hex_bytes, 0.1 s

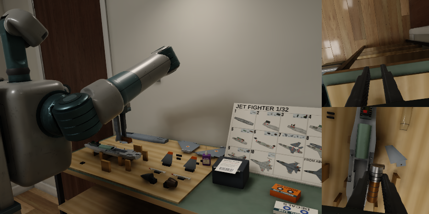R -222 392 1232, 1 100 1, 57 -1 82, 28. L -545 427 1407, 1 100 0, 57 0 82, 24. Base. Camera 1315, -1 20 98, 100 6 0

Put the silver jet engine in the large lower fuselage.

7FD7A8854800800800D12800800800800800800CF3800800800
